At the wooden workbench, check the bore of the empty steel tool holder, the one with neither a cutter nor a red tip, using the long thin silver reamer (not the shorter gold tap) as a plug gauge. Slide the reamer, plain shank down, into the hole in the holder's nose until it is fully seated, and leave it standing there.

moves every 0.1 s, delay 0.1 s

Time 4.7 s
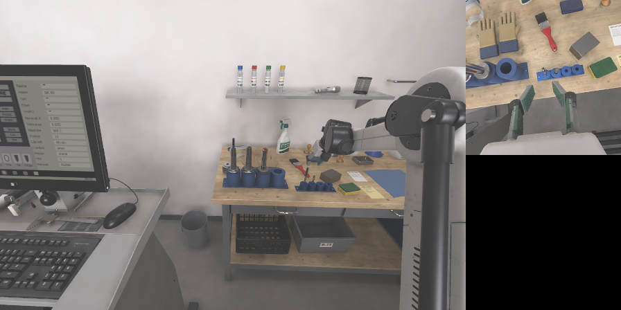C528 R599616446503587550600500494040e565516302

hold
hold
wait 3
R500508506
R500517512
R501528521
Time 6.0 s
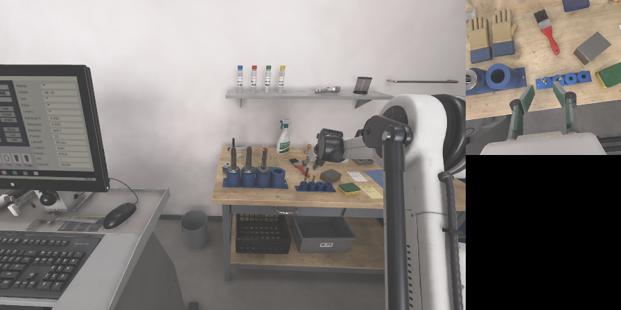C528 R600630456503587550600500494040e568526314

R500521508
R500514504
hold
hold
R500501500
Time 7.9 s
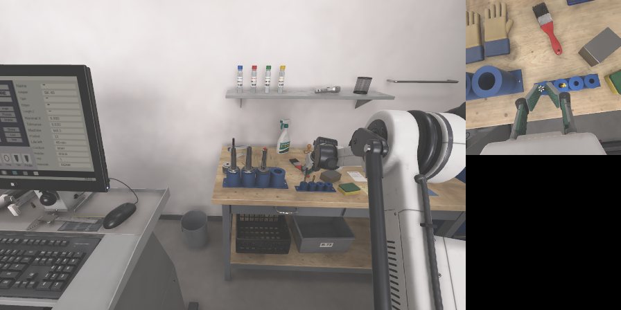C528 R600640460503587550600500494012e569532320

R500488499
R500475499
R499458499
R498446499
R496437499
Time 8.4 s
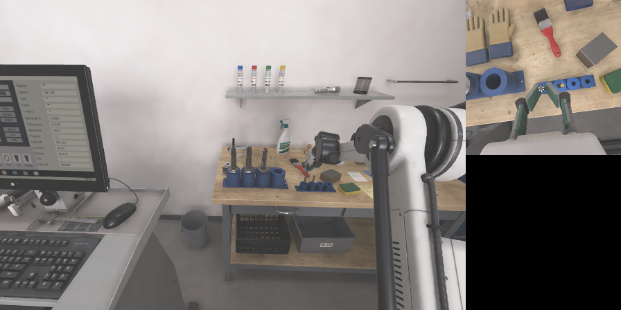C528 R600632460503587550600500494012e568530317

R493430499
R491427498
R489426498
R486427498
R481428498
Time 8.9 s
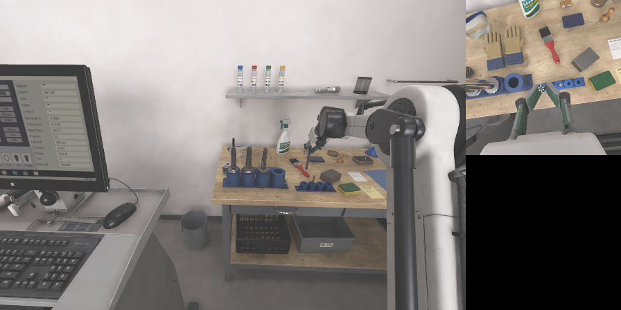C528 R597605459503587549600500494012e565521309

R472433499
R462438499
R451447500
R441457501
R434469502
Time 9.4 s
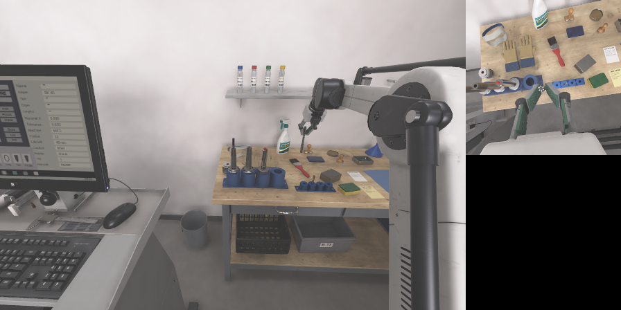C528 R584580459503587549600500494012e560516303

R431479502
R437486502
R447492502
R462495502
R473497501
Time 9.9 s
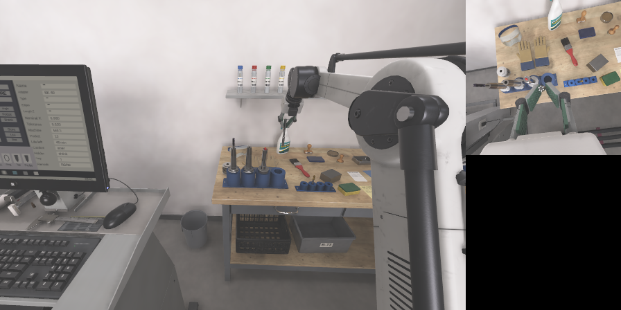C528 R560572460503587550600500494012e551514301

R483498501
R489499500
R494499500
hold
hold
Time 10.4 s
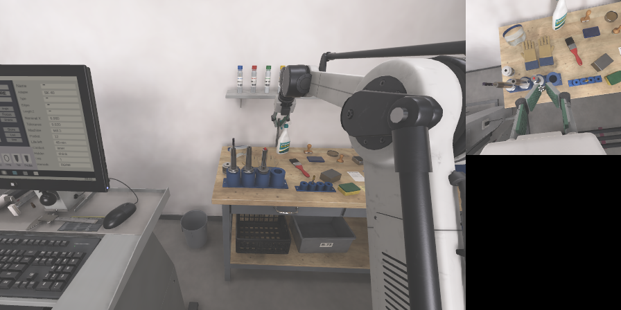C528 R554572461503587550600500494012e549514301

hold
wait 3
R487500502500500496500
R472501504500500492500
R453502506500500487500
R441503507499500483500
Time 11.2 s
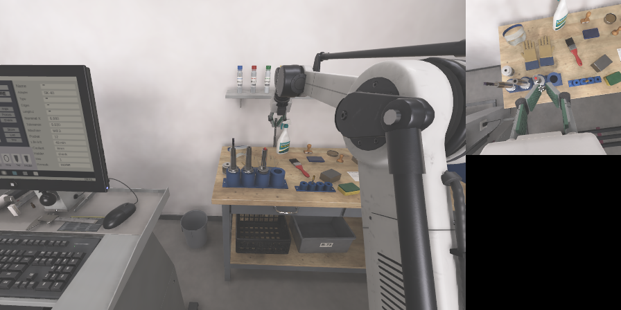C528 R549572461507587550600496494012e547514302

R434505509499500481500
R431506512499500480500
R431509517500500480500
R435511521500500480500
R445512522500500482500
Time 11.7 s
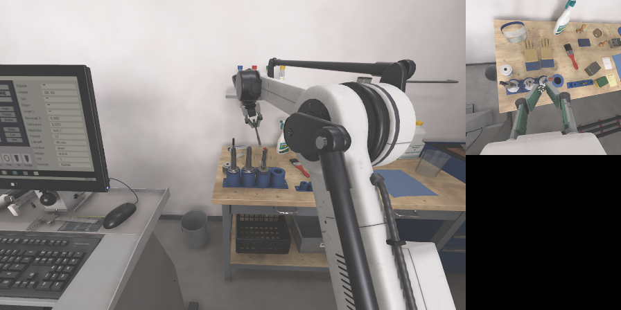C528 R524574466528583548595471495012e534521309

R457511521500500485500
R471508517500501490500
R481506513500500493500
R489504509500500495500
R493503506
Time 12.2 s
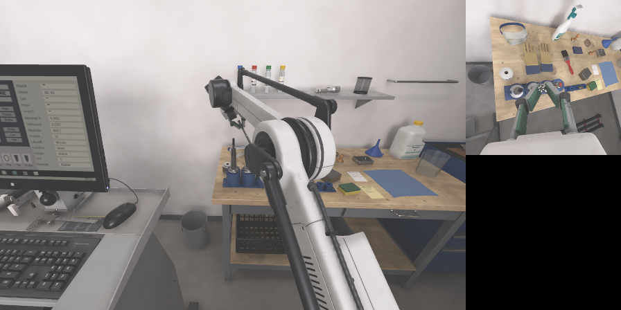C528 R510578474542577547589455495012e522535321

hold
hold
hold
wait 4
R502505500500500501500
R504510499500500503500
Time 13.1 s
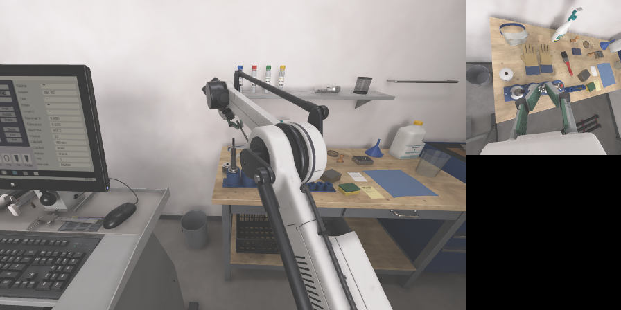C528 R508579475544576547588453495012e520538323

R504512499
R503511500
R501508500
R500506500
R500505500
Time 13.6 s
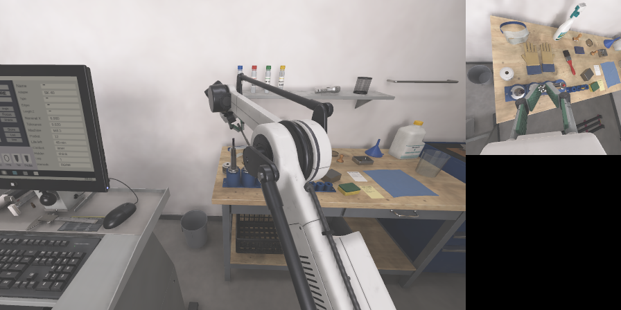C528 R510583475541578548589455495012e521537323

R499504500
R499503500
R498503500
R497502500
R498502500500500501500
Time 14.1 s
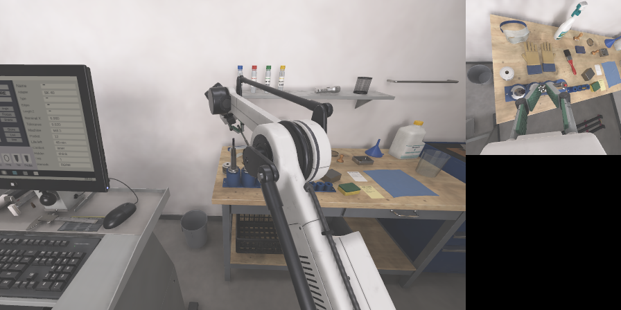C528 R509584475541578548589456495012e521537323

R503499500501500507500
R510497499501500514500
R517495499501500520500
R520495499501500522500
R522496499501500522500
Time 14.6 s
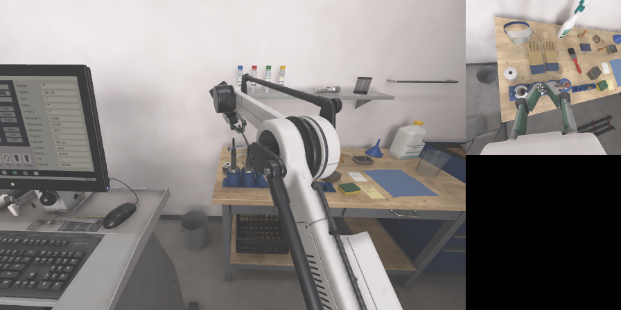C528 R511584475533581548594465494012e524534321

R523497499501500522500
R524499499501500523500
R523500499501500522500
R517500499501500516500
hold
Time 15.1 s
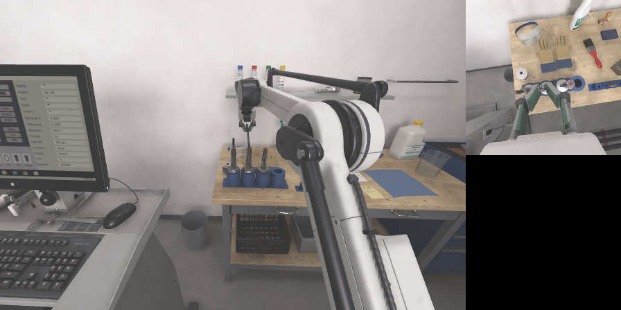C528 R520583474508586550600495493012e535527317

hold
hold
hold
hold
R500505500
R501510500
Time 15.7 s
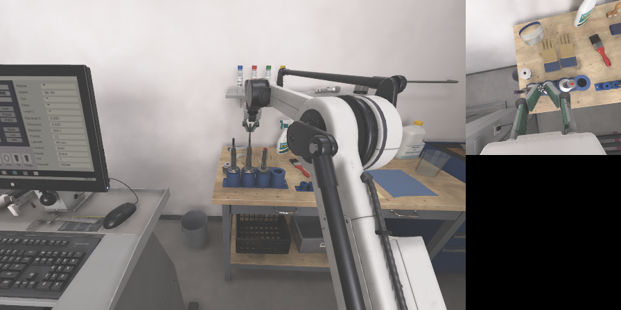C528 R522583474501586550600503494012e538526316

R501515500
R501517500
R501516500
R500514500
R500511500
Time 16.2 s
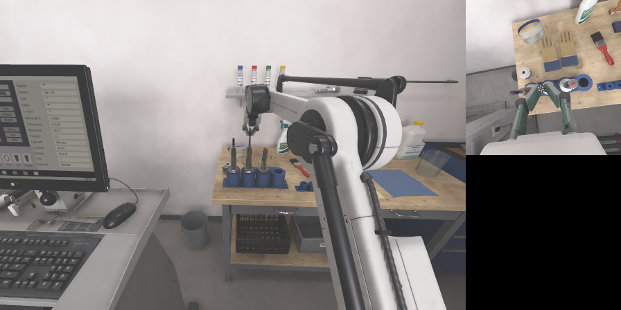C528 R522589474501586550600503494012e538526316

R500508500
R500505500
hold
R500502500
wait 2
R500502501499500500528
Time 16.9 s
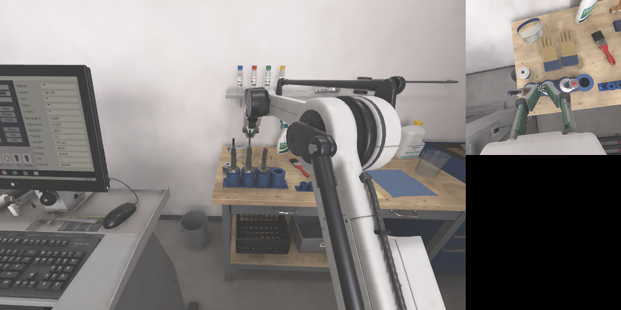C528 R522591474501586551600503494012e538526316

hold
R500502501
hold
hold
hold
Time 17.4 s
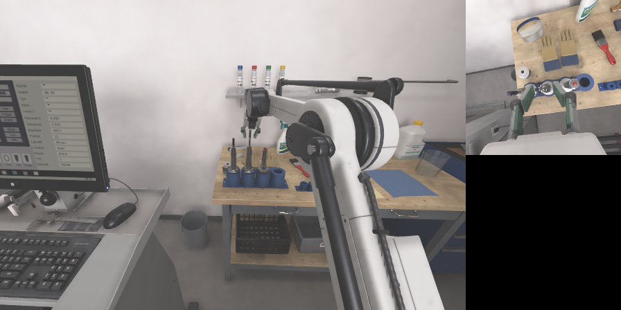C528 R522592474501587550600503494040e538526316

R500497497
R500491492
R499484485
R499478478
R498474469
R498470461
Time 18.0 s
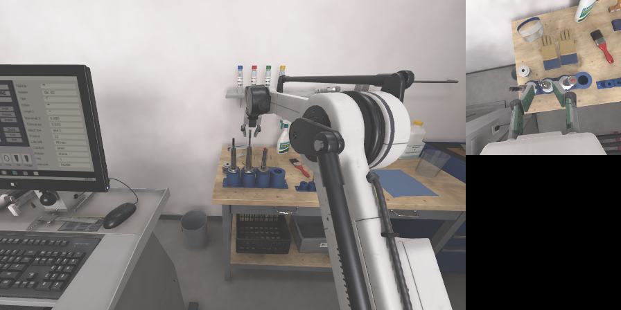C528 R522588471501587550600503494040e538523313

R498470455
R498472454
R498478459
R499484468
R499489479
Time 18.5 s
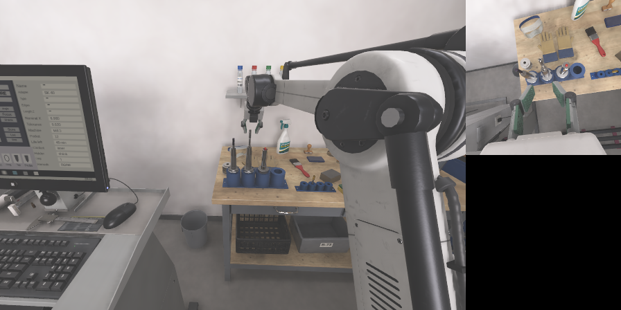C528 R521577455501586550600503494040e539511297

R500494489
hold
hold
hold
hold
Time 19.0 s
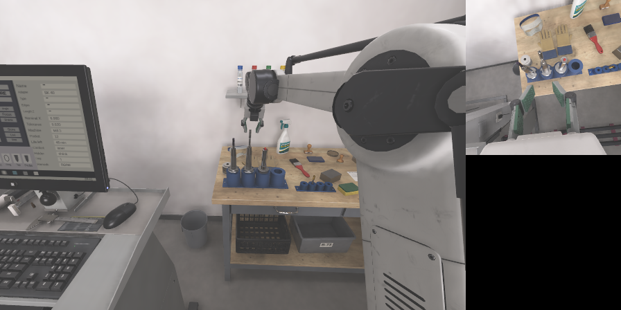C528 R521574449501587550600503494040e539508292

hold
hold
hold
hold
hold
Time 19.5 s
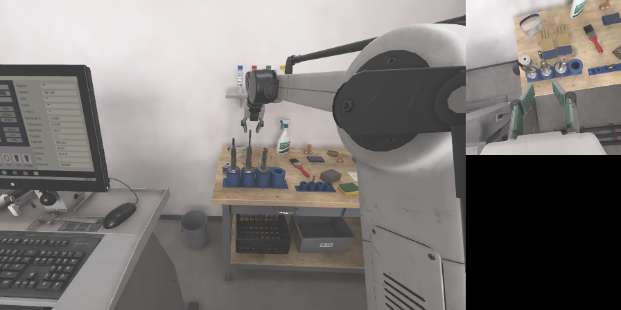C528 R521574449501587550600503494040e539508292

hold
hold
hold
hold
hold
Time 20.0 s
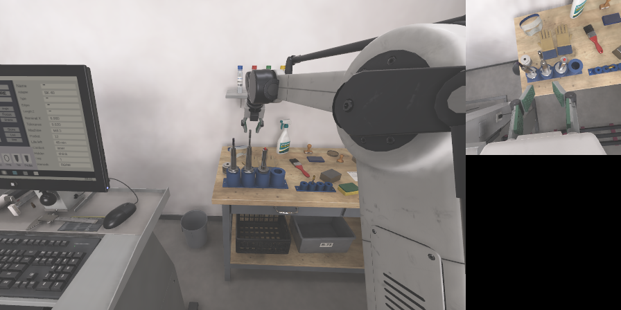C528 R521574449501587550600503494040e539508292

done
